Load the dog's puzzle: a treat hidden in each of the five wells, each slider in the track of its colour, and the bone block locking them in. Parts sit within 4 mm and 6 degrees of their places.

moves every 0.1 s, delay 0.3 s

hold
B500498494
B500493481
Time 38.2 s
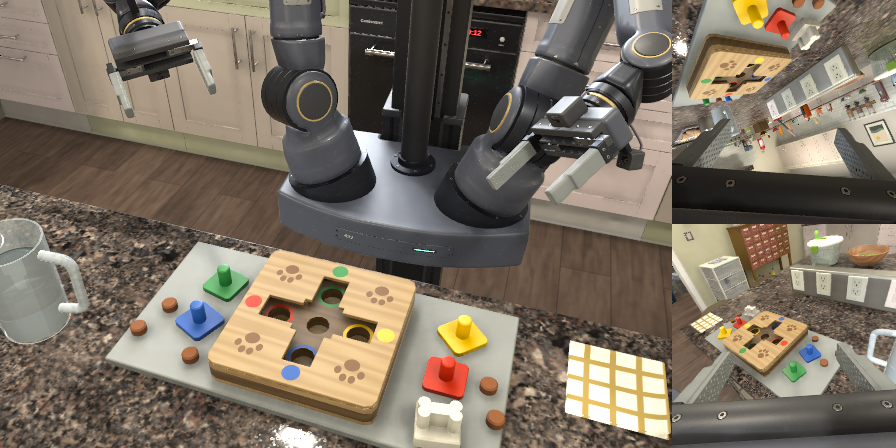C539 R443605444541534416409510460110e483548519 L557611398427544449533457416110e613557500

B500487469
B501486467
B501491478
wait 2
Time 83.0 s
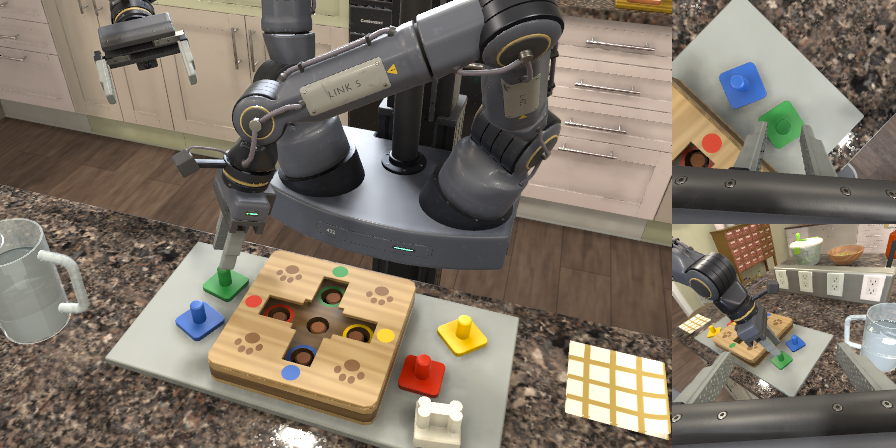C539 R434605454534534412406510468110e480548525 L461651412468594488465500594035e551564416

hold
hold
L502499501
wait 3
L500506500
L499512499
L499516499
L499516500
L499513500
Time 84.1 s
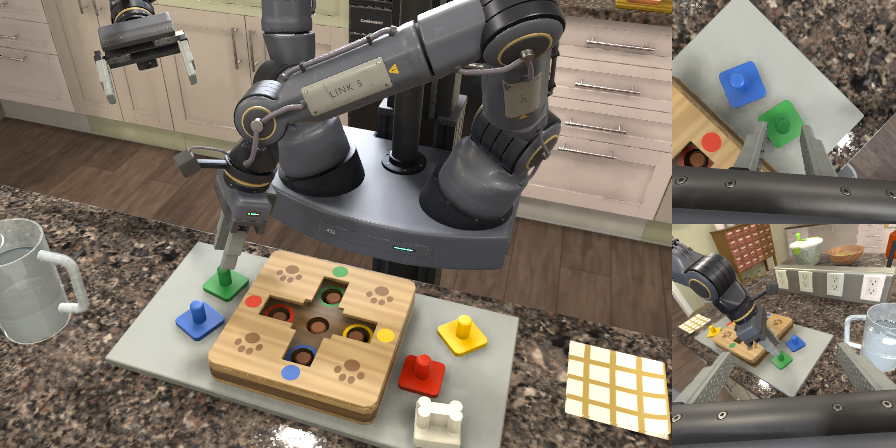C539 R434605454534534412406510468110e480548525 L461652412468594488465500594035e551564416

L499509500
L500504500
hold
hold
L501499501500500500465
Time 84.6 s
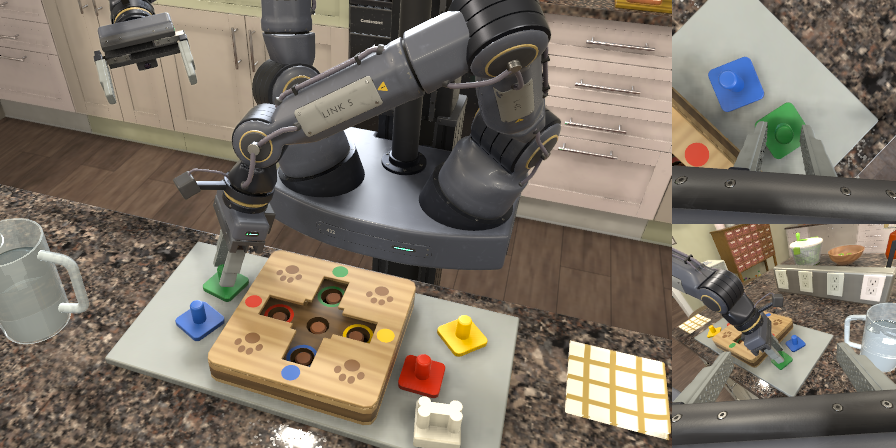C539 R434605454534534412406510468110e480548525 L460659411468594488465500594035e547567415

hold
hold
hold
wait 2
L502498500
L502490500
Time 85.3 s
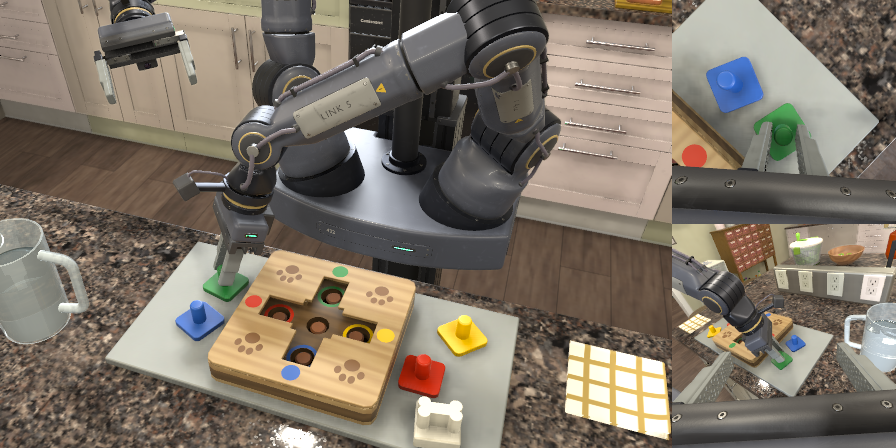C539 R434605454534534412406510468110e480548525 L459660411468594488465500594018e547567415

L501481500
L501476500500498500500
L504476499500497500500
L513480493500496500500
L524484485500495500500
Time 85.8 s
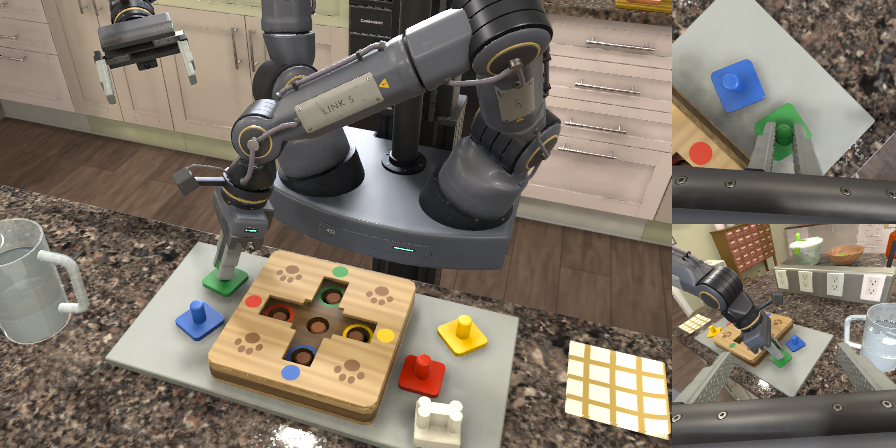C539 R434605454534534412406510468110e480548525 L460656411468594488465500594017e548566415

L535491477500494500500
L542495472500493500500
L544497470500493500500
L541498472500494500500
L537500475499494500500e528498501
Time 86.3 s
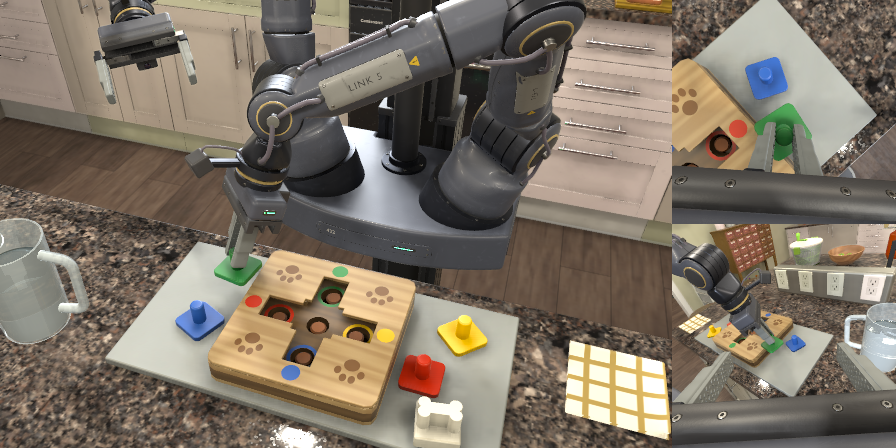C539 R434605454534534412406510468110e480548525 L468647405469594486457500590017e558561417

L532500479499495499500
L526501483500496499500
L521501487500497500500
L514502492500498500500
L509502495
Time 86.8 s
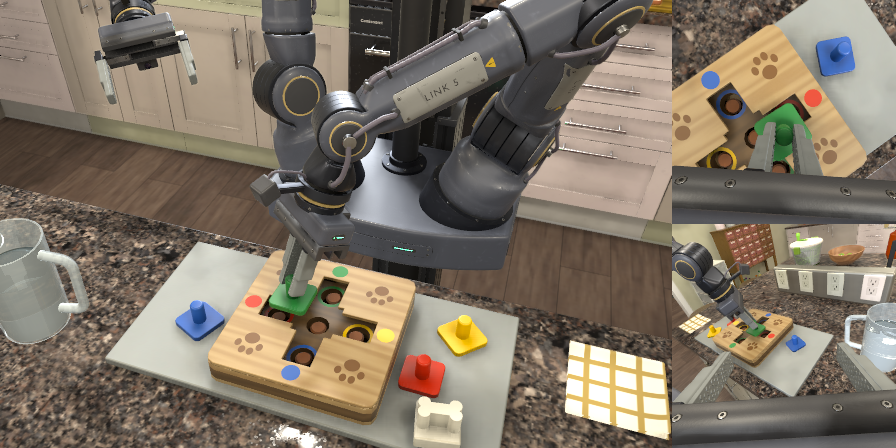C539 R434605454534534412406510468110e480548525 L488647391471594482448500585017e575559418

L505502498500499500500
L503501499
L501500500
hold
hold
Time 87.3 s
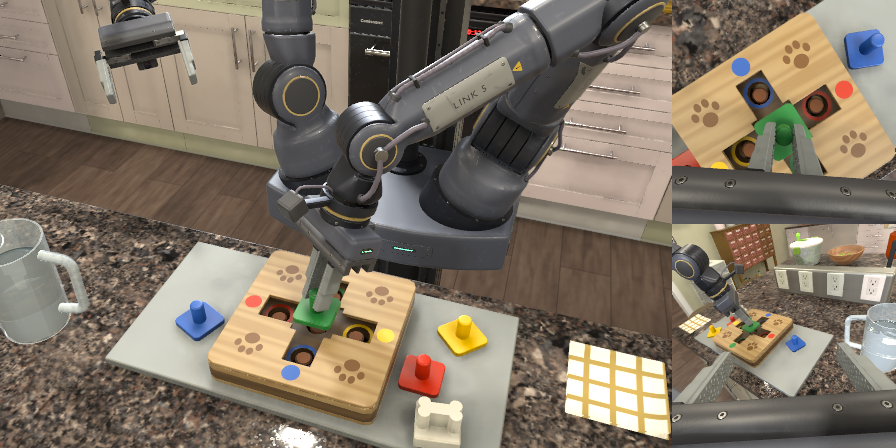C539 R434605454534534412406510468110e480548525 L495648387472594481445500583017e579559419

hold
L501502501
L501505501
L501509501500501500500
L501511501
L501509500
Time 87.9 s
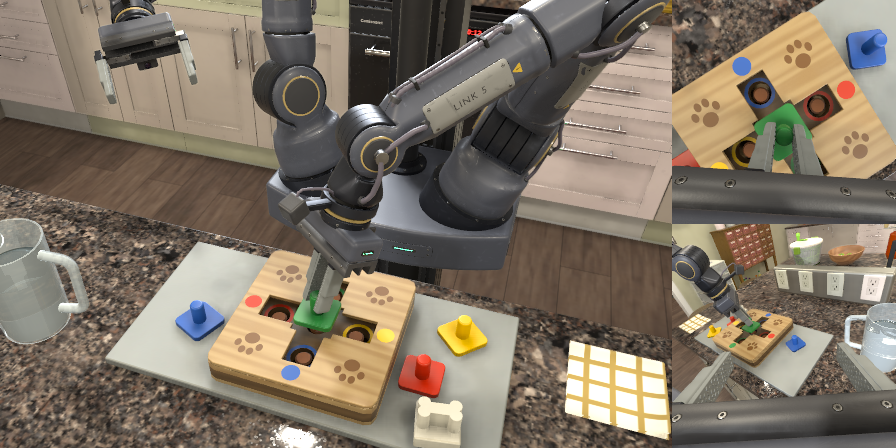C539 R434605454534534412406510468110e480548525 L495649387472594481444500583017e579559419

L500506501
L500503501
L501501502
L503500506
L505499511
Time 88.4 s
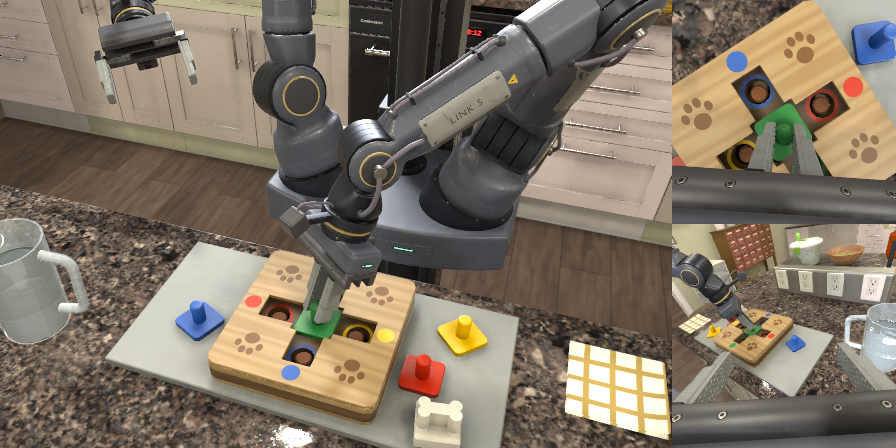C539 R434605454534534412406510468110e480548525 L495654387472594481445500584017e577560417

L506499516
L507499520
L508499521
L508499521
L506500516
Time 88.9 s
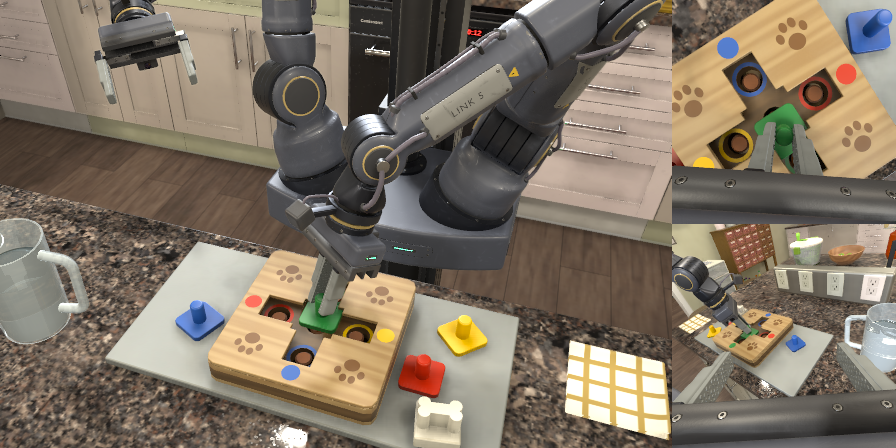C539 R434605454534534412406510468110e480548525 L497654391472594481445500584017e578558419

L504500512500500500513
L503500507
hold
hold
hold
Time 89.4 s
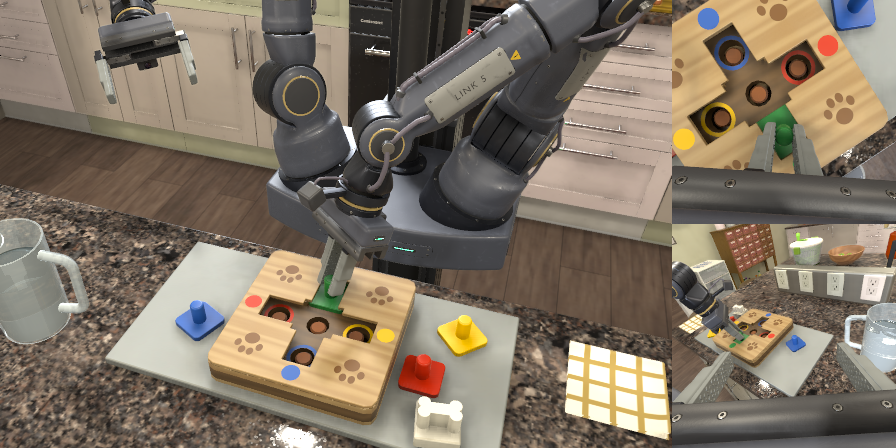C539 R434605454534534412406510468110e480548525 L500654400472594481445500584017e580555424

hold
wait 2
L501491501
L501483501
L503482500500498500500
L507487499500495500505
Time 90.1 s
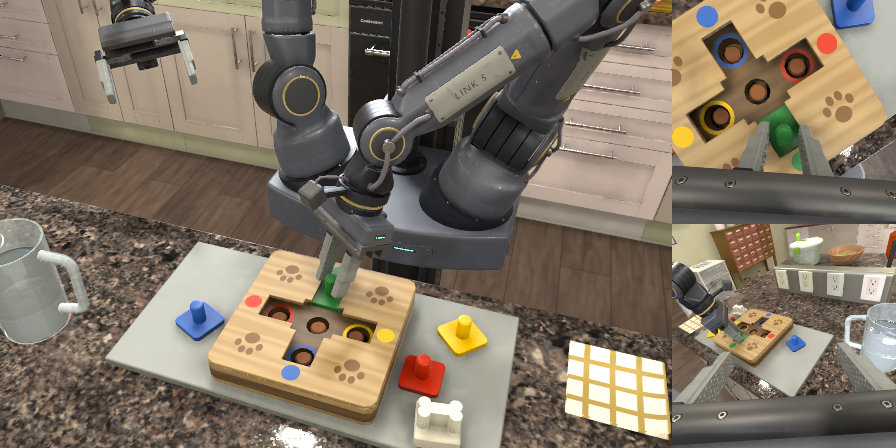C539 R434605454534534412406510468110e480548525 L500654400472594481445500584030e580555425

L518492495500491500500
L531496491500487500500
L542500488501484499500
L548502487501482499500
L550502487501481500500
